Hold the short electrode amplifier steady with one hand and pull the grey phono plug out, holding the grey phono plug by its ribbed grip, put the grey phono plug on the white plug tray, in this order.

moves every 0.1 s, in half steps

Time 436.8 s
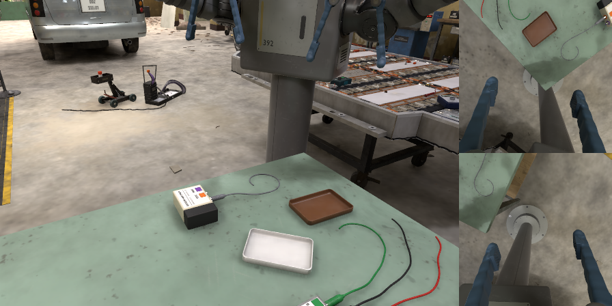C527 R492533473500600500406500535124e422491513 L562536425500600500406500535124e645473420

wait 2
L502500495
L505500490499496503500
L510500481497494503500e518504508
L516502473496490506500e526506514
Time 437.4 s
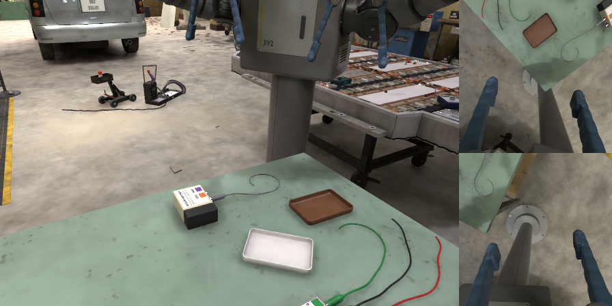C527 R492533473500600500406500535124e422491513 L562536424499600500406499534124e646473420

L518502463496488506500e534508517
L524502455495486508500e542514521
L530504448495486510500e547520523
L536506442493484511500e555528527
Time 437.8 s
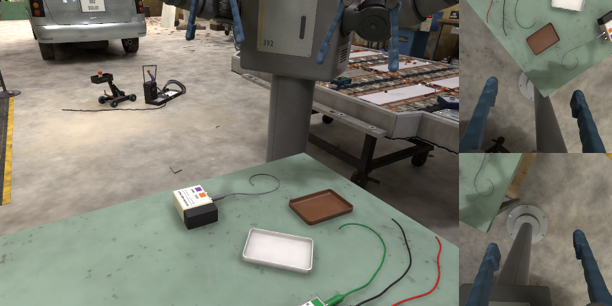C527 R492533473500600500406500535124e422491513 L566537417495600497404496527124e652475424

L539510439494482513500e558534530
L544514435493480515500e561542531
L545520432493480515500e562552530
L545526432494480517500e562562528
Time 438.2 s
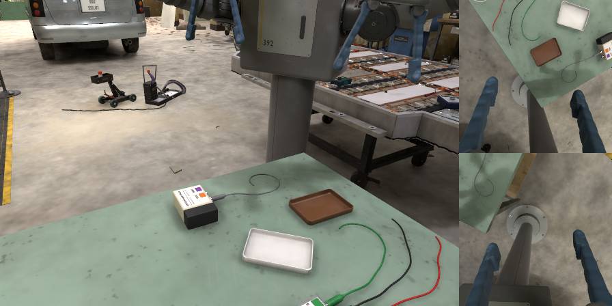C527 R492533473500600500406500535124e422491513 L572539407488599493402489518124e662482428

L543534433496482518500e558570525
L538542435497484520500e553580523
L531552439497486520500e547590519
L520560444497490520500e538598511
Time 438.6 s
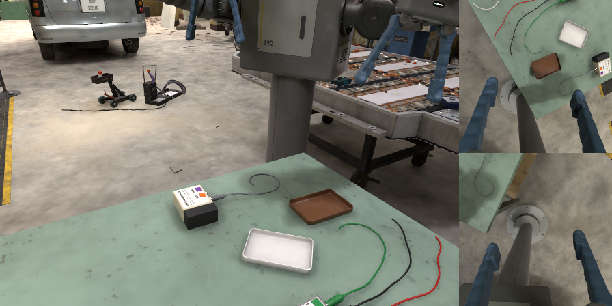C527 R492533473500600500406500535124e422491513 L578543398479597491403480510124e671494432

L506568449498492522500e527604505
L490574455499498522500
L471578462499502522500e501612485
L450580469499508520500e486610475
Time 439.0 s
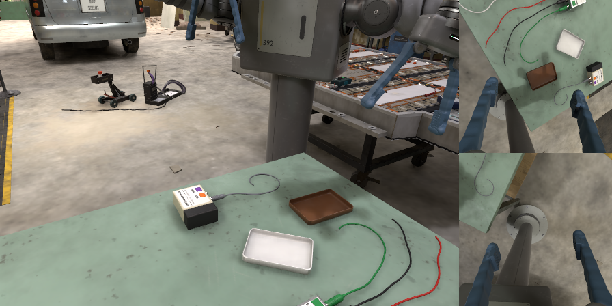C527 R492533473500600500406500535124e422491513 L579555389466593489406467507124e674511432

L431580476496512518500e473608467
L409576485496518517500e456602457
L391572494493522515500e443594449
L375566502492528512500e430582443
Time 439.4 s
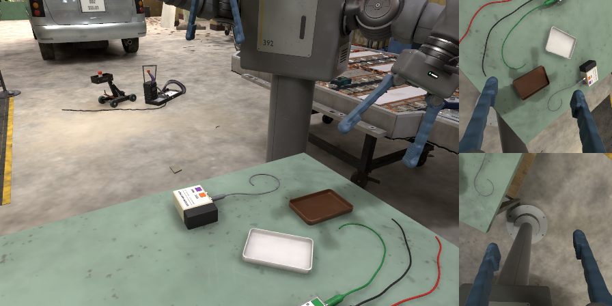C527 R492533473500600500406500535124e422490513 L567568386456590491411458515124e669528426

L366560512489532511500e419568438
L360550518486534507500e410552435
L356542526483536506500e403538436
L356534532478540504500e399522435
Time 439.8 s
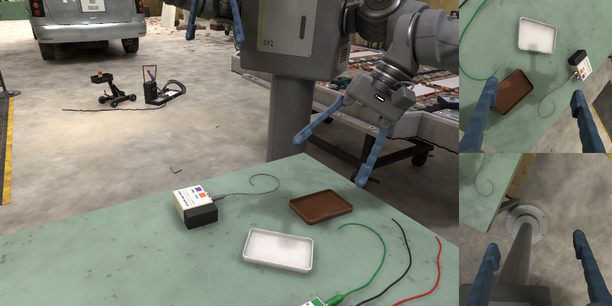C527 R492533473500600500406500535124e422490513 L548576387451587493416455530124e655538416

L360530537477540500500e396508438
L370524540474542499500e395494441
L379518541471540498500e397482447
L391514539471540496500e401472452
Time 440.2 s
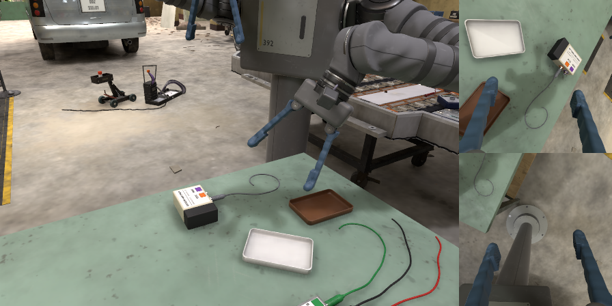C527 R492533473500600500406500535124e422490513 L524581393450586493426462556124e639538406

L401512537468538495500e405462456
L413512530469536492500e410456463
L424510526469534492500e416452469
L437508521469530492500e423452475
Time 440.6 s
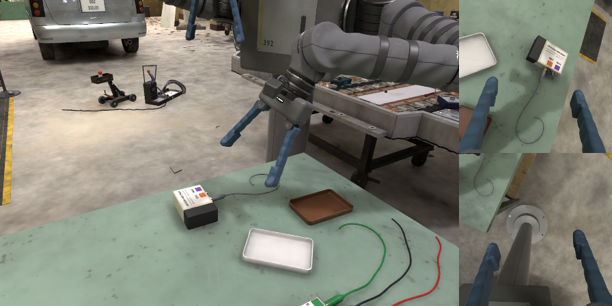C527 R492533473500600500406500535124e422490513 L509583398452587489438475575124e624532400

L447506518471528491500e431452481
L456506514473524491500e439452484
L465504509476522492500e446456488
L472504504478518493500e456460491
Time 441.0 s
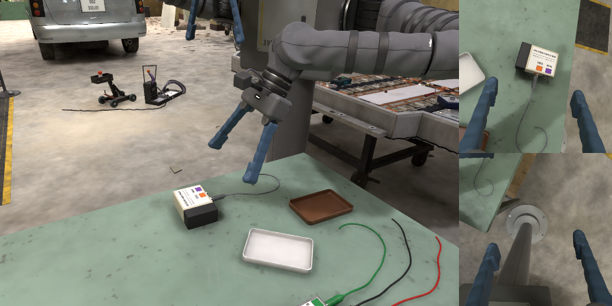C527 R492533473500600500406500535124e422490513 L502584401454587483448488585124e614525397

L479502501483514494500e466466494
L485502501487510494500e473474497
L489500500490508497500e482482498
hold
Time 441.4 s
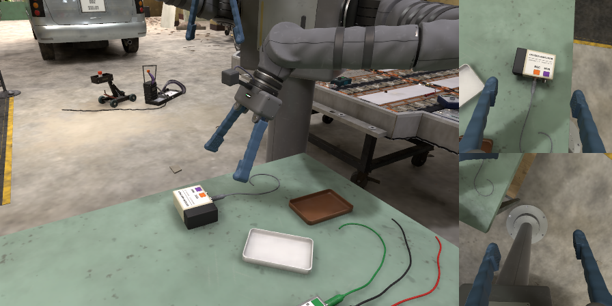C527 R492533473500600500406500535124e422490513 L499584401455587478455499589124e609520396

L497500499
hold
hold
R496506478500504500500 L502504499500500500488
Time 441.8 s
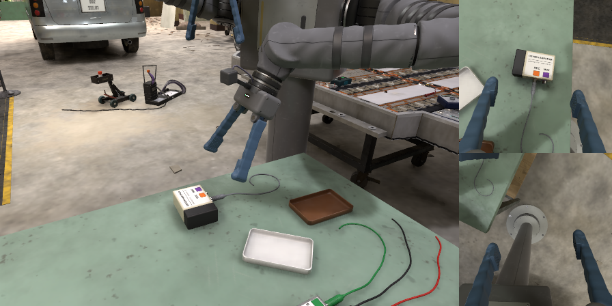C527 R492533473500600500406500535124e422491513 L498584401455586478456500590124e609519396

R493512452502510499500 L503506501500500500475
R489520419502516499500 L503510501
R486528394502522499500 L503510503499500503463
R482534377501524497500 L503512503
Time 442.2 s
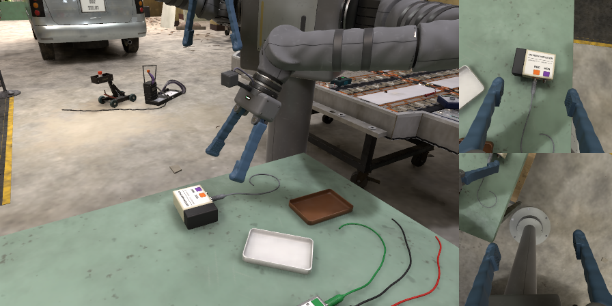C527 R490536460501600502410500543124e424491508 L499585401454586478456500590092e609520396

R480540367501526497500 L505514502499500503469
R480544365499528498500e536526435 L504514500499500503500
R481548362500528500500e539530432 L503516503499500503487
R481554364500528500500 L503518501
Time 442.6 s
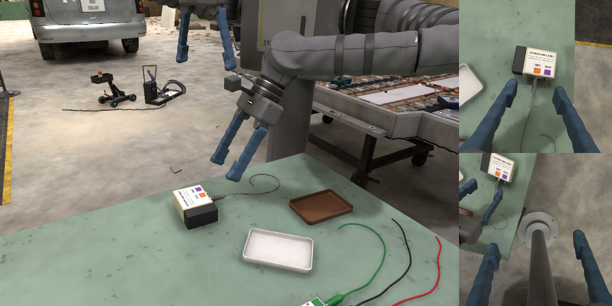C527 R488543439503600503417500556124e429494499 L500588401453585477456500590062e610522396

R480558367500528500500 L503520501500500504487
R481564368499528498500 L503520501498500505500
R482570372499528498500 L501520502498500505487
R481576375499528498500 L498520501
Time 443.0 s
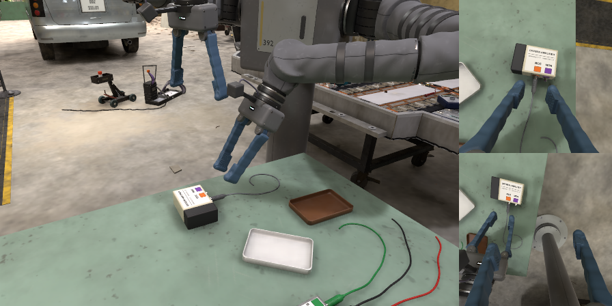C527 R485553419504600504427500568124e438499488 L500591402452584476456500590037e611524396

R483584380499528498500 L497520499499500503491
R483592387500528500500 L497518497499500503500
R486602394500528500500e569568440 L494516496
R487610407500528500500 L494514496499500503500
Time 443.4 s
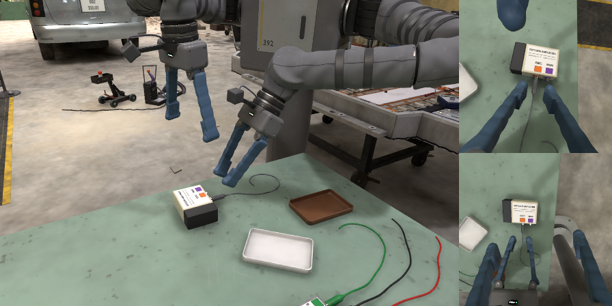C527 R483567402506600505438500578124e449507478 L499594401451583476456500590028e611526397

R489620419499528498500 L492512496499500503500
R492626437498528501500 L492510496499500503500
R495626453498526501500 L492508496499500503500
R497610469498522501500 L492506496
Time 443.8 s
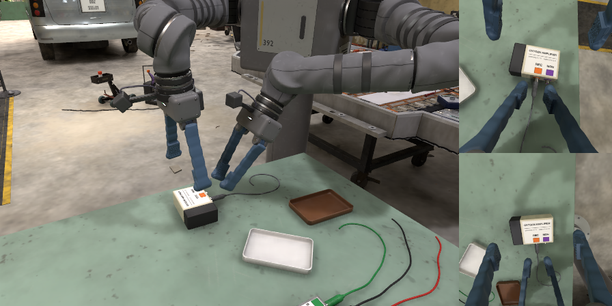C527 R481586392507600505450499587124e459518471 L498595401450583475456500590028e611528397

R497588482499518498500 L493504498499500503500
R499558492
hold
R501512497498502501500
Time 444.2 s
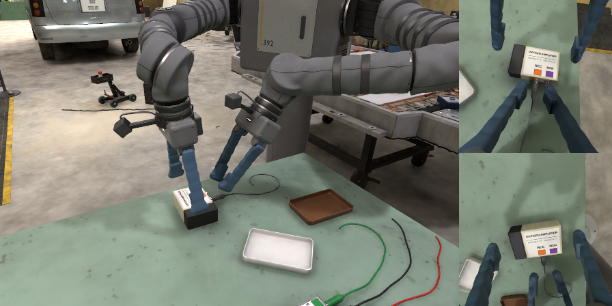C527 R481595390508600505455500589124e462525470 L497596400449582475456500590028e610528397

L500500500
R500502500
hold
hold
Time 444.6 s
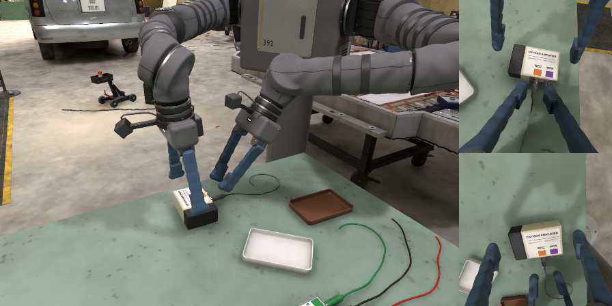C527 R481596390508600504455500590124e462525470 L497596400449582475456500590028e610528397

R501512502 L497510497
R501526502500502500497 L494518496
R501538502 L492530496
R501544502500502500494 L490536497500500500497
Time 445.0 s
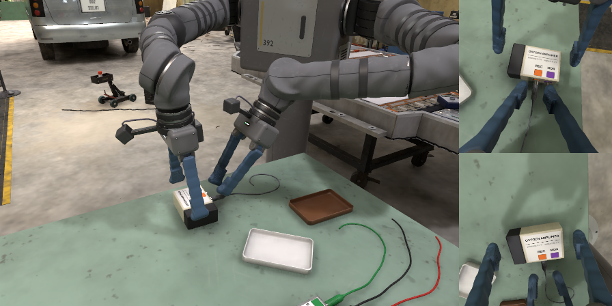C527 R481599391508600504456500590124e462527470 L496598400449582475456500590028e610530397

R503542501 L493538498
R503536501 L495534498500500500496
R502524499500500500494 L497530499
R500512500500500500469 L498524501
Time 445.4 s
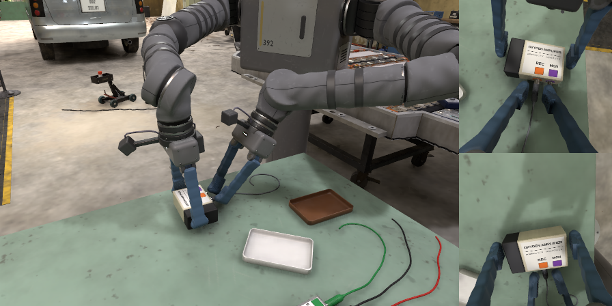C527 R482605391508600504456500590107e463530470 L496604400449582475456500590024e608533397

L500516500
L499510498
hold
hold
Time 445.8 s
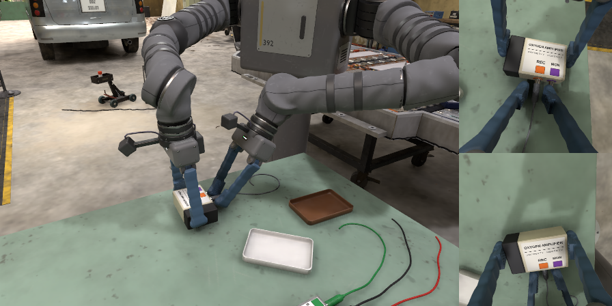C527 R482605391508600504456500590100e463531470 L495606399449582475456500590024e608534397

hold
L500500500500500500476
hold
hold
hold
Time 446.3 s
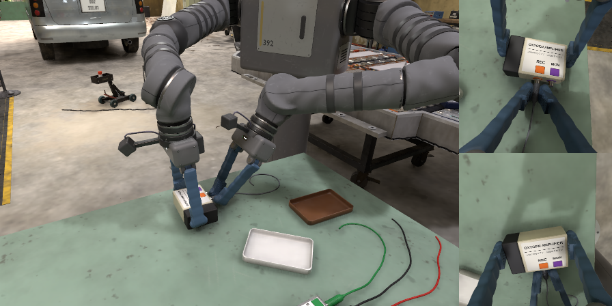C527 R482605391508600504457500590100e463531470 L495606400449582475456500590010e608534397

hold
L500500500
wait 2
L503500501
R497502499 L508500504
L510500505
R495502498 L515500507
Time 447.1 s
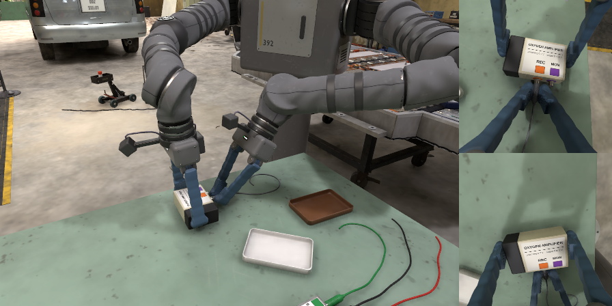C527 R482605391509600504456500590100e463531470 L496606400449582475456500590009e609534397

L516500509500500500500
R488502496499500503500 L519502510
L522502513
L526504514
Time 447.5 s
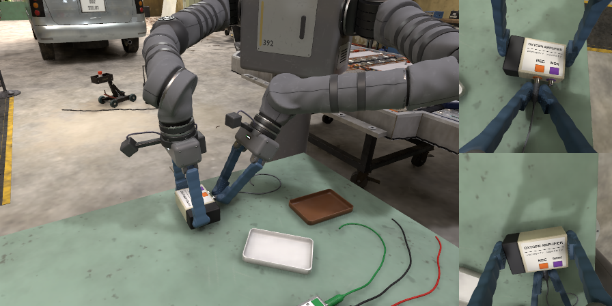C527 R482605391508600504456500590100e463531470 L498605400448582474456500590011e610534398

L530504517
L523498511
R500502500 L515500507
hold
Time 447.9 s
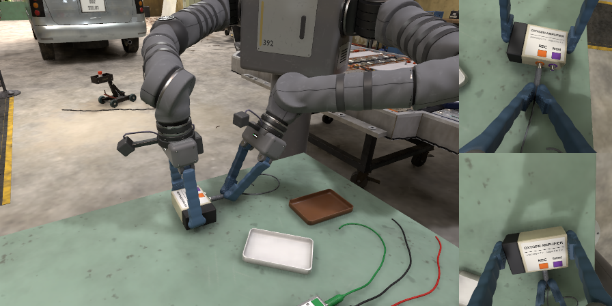C527 R481605390507600504456500590100e463530470 L501606402449582475456500590002e613534398

hold
hold
L503502501500500500518
hold
hold
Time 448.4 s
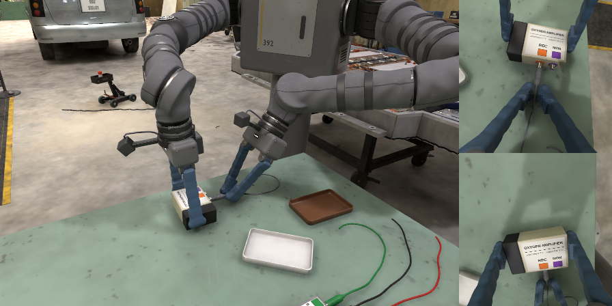C527 R481605390507600504456500590100e463530470 L502606403449582475456500590021e614534398

L500500500
L495500498
L482500492
L469500486
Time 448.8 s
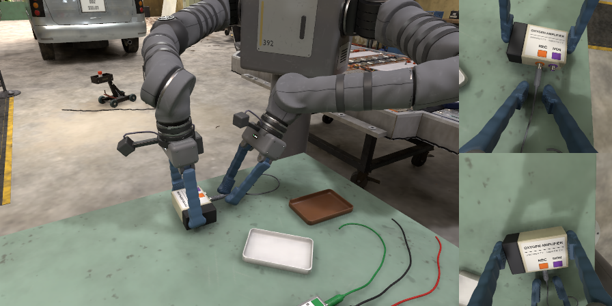C527 R481605390507600504456500590100e463530470 L500606402448582475456500590024e613534398

L462500484
L464500484502502499500
hold
L486500492
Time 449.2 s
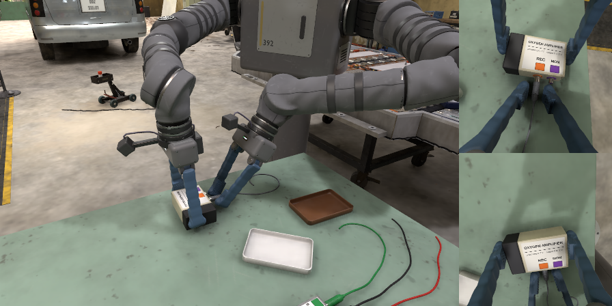C527 R481605390507600504456500590100e463530470 L495606400449582476456500590024e609534397

L495500498500500500500
hold
hold
L500500500500500500476
hold
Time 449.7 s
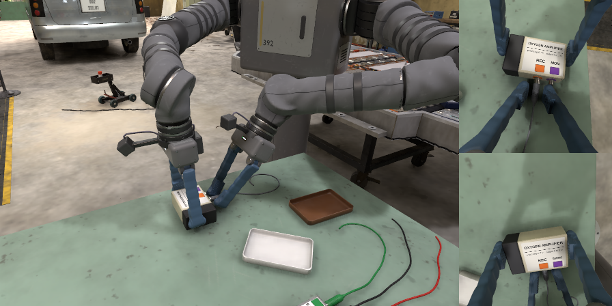C527 R481605390507600504456500590100e463530470 L495606399449582475456500590024e608534397

hold
hold
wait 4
L503500501
R497502499 L508500504
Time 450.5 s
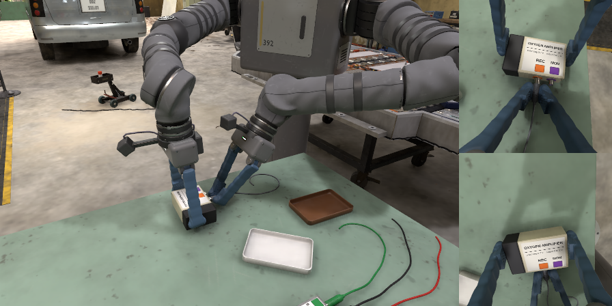C527 R481605390507600504456500590100e463530470 L495606399449582476457500590009e608534397

L510500505
R495502498 L514500508
R490502497 L516500509
L519502510
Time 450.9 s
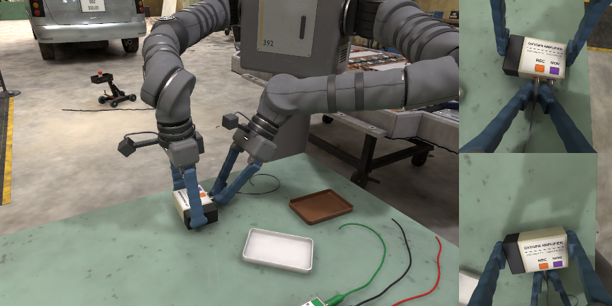C527 R482605390509600504456500590100e464530470 L496606400448582475456500590009e609534397

L524502512
L527502516
L527502516
L519500510
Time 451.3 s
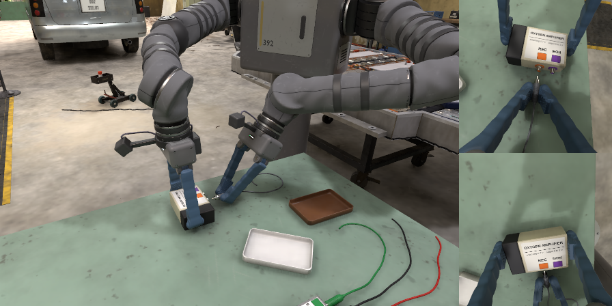C527 R480605390507600504456500590100e464530470 L499606402448582475456500590009e612534398

L513502506
hold
hold
hold
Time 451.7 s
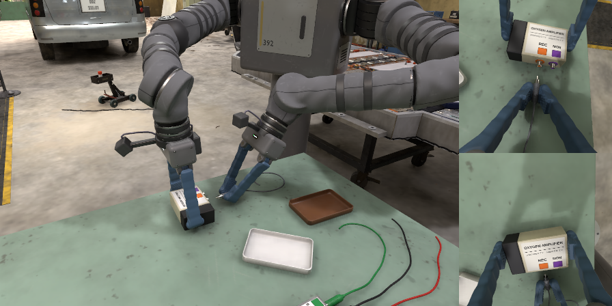C527 R480605390507600504456500590100e463530470 L501606402449582475456500590009e613534398

hold
R500502500500500500523 L503478501
R500498500 L506454500
R500478500 L517428487499496498500
R500450500 L529416470501492497500
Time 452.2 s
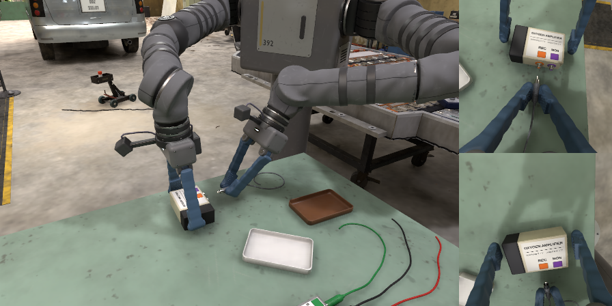C527 R480604390507600504456500590123e463530470 L502601402449582475456500590009e615531398

R495418504e481460505 L542428440502490495500
R486398509 L553448412502488495500
R464398524 L558474393504488494500
R442406539 L561488383504488494500
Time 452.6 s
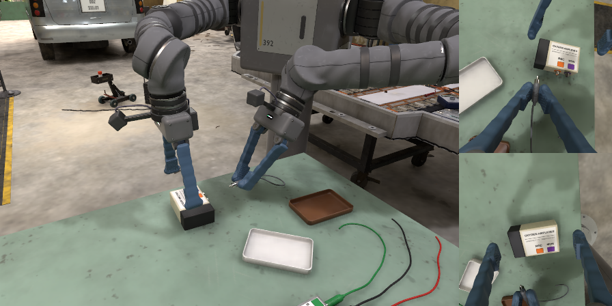C527 R478591391507600503456500590123e459523471 L509591391452584473451500587009e622524398

R423424552 L564496378502486495500
R418442556 L564500378502486495500
R425460551 L559512384500486496500
R441472541 L553526397500488496500
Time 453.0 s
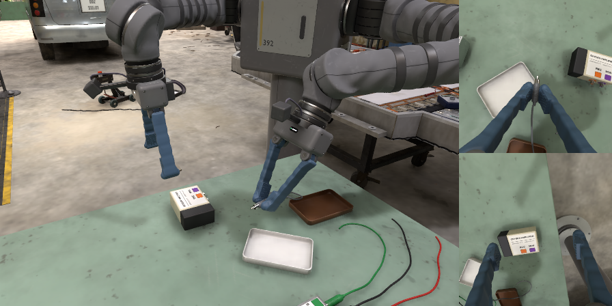C527 R468581398507600503456500590123e446517479 L518591375456585472446499584009e629522400

R461484527 L540540423500490496500
R480490514 L527548452
L512538476
hold
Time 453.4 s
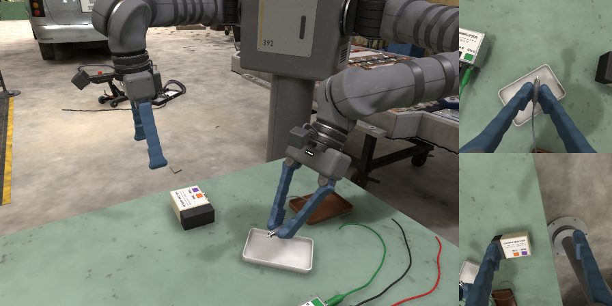C527 R461578402507600503456500590123e442515482 L524598363459587471441500581009e630524401

hold
hold
hold
hold
L502512499
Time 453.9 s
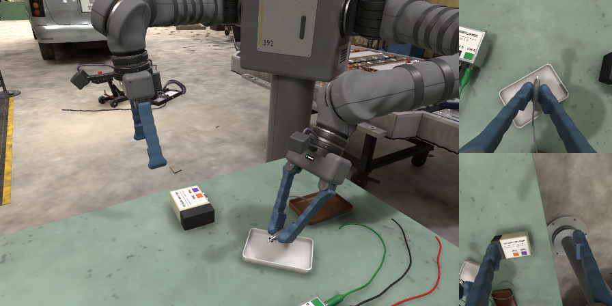C527 R461578402507600504456500590123e442515482 L524599362459586470441500581009e630525401

L502522499
L502532499502500499500
L500534500
L500530500
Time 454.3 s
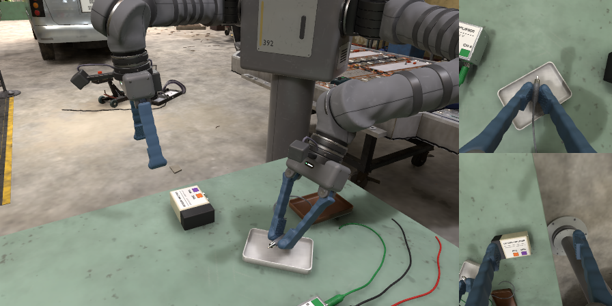C527 R461578402507600504456500590123e442515482 L525603362460587471441500581009e630527401

L500524500
L500516500
L502508499500500500511
hold
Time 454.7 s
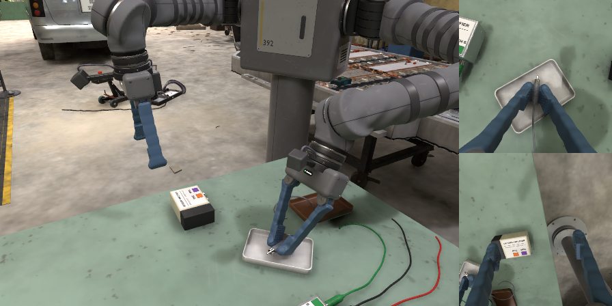C527 R461578402507600504456500590123e442515482 L525606362460587471441500581009e629528401

hold
L500500500
hold
hold
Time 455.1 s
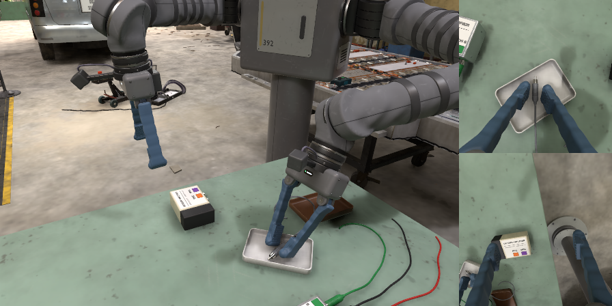C527 R461578402507600504456500590123e442515482 L525606362460587471441500581020e629528401

hold
hold
L501482502
L503460503501500502503
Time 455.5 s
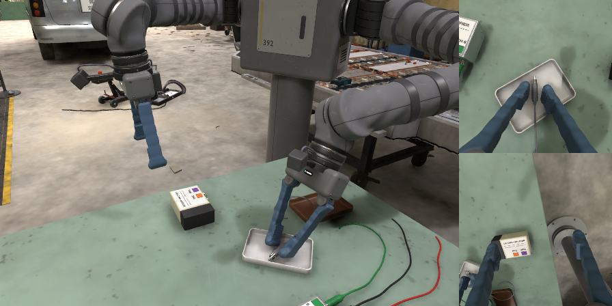C527 R461578402507600504456500590123e442515482 L525605362460587471441500581020e629528401

L514432510
L526412518500500500511
L538402527500500500500
L544402533500500500510
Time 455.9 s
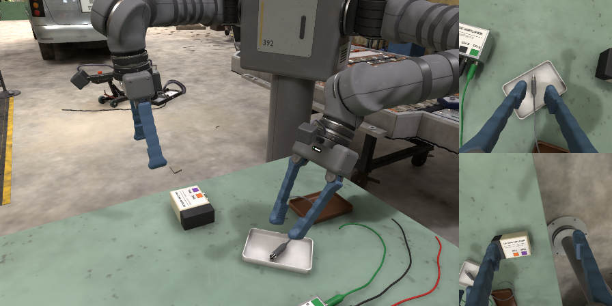C527 R461578402507600504456500590123e442515482 L527595364459586471441500581031e635523402

L544416533
L538434528
L526458518
hold
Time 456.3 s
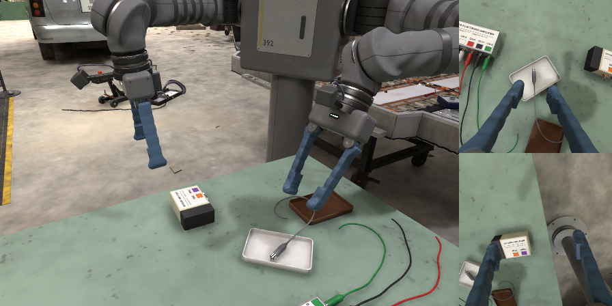C527 R461578402507600504456500590123e442515482 L534583368459586470441500581040e642518405

L506492504
hold
hold
hold
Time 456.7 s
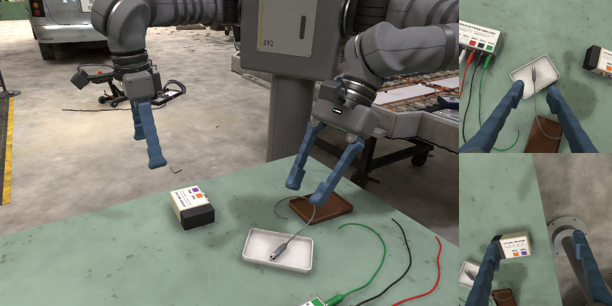C527 R461578402507600504456500590123e442515482 L535581369459586471441500581040e643518406

hold
hold
hold
hold
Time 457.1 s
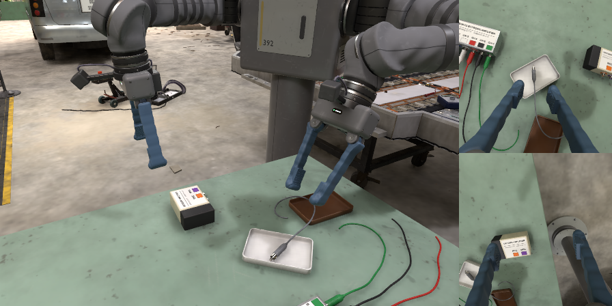C527 R461578402507600504456500590123e442515482 L535581369459586471441500581040e643518406

hold
hold
hold
hold
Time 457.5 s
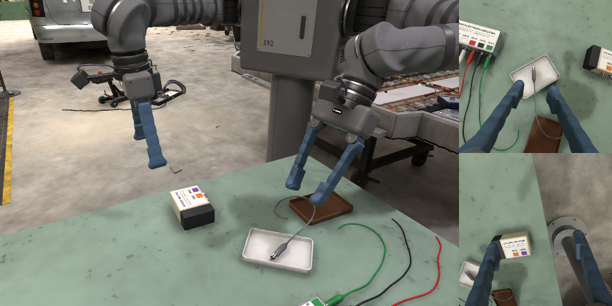C527 R461578402507600504456500590123e442515482 L535581369459586471441500581040e643518406

hold
hold
hold
hold
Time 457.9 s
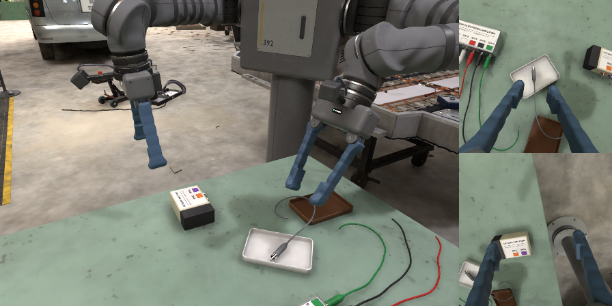C527 R461578402507600504456500590123e442515482 L535581369459586471441500581040e643518406

done
